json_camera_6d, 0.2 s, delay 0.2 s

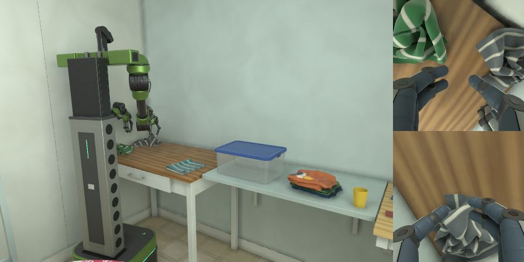R -360 24 2470, 7 97 24, -79 21 -58, 29, tips 0 -23 146, 12 22 147, -12 22 147. L -555 -8 2381, 16 93 34, 25 -37 89, 29, tips 0 24 146, 12 -23 147, -12 -22 147. Base. Camera 1400, -2 -98 -20
{"right": {"position": [-0.360, 0.024, 2.470], "rotation": [0.607, 0.149, -0.781, -0.791, 0.206, -0.576], "gripper": 0.029, "thumb": [0.000, -0.023, 0.146], "index": [0.012, 0.022, 0.147], "middle": [-0.012, 0.022, 0.147]}, "left": {"position": [-0.555, -0.008, 2.381], "rotation": [-0.954, 0.058, 0.294, 0.253, -0.371, 0.894], "gripper": 0.029, "thumb": [0.000, 0.024, 0.146], "index": [0.012, -0.023, 0.147], "middle": [-0.012, -0.022, 0.147]}, "base": [0.000, 0.000, 0.000]}

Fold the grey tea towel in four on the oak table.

{"right": {"position": [-0.360, 0.023, 2.467], "rotation": [0.607, 0.155, -0.779, -0.791, 0.209, -0.575], "gripper": 0.029, "thumb": [0.000, -0.024, 0.146], "index": [0.012, 0.022, 0.147], "middle": [-0.012, 0.022, 0.147]}, "left": {"position": [-0.554, -0.009, 2.378], "rotation": [-0.954, 0.055, 0.294, 0.253, -0.376, 0.891], "gripper": 0.029, "thumb": [0.000, 0.023, 0.146], "index": [0.012, -0.023, 0.147], "middle": [-0.012, -0.022, 0.147]}, "base": [-0.003, -0.001, -0.001]}
